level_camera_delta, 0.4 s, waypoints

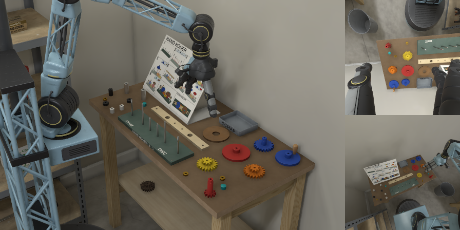R 96 962 1649, 0 100 0, -46 0 89, 152, tips 0 -93 176, 30 121 160, 0 90 178, -30 121 160. Base. Camera 1321, 0 53 85, 100 0 0

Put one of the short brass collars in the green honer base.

R498510500501509500490t500510500i500504496m500490500r500504496 B500500500
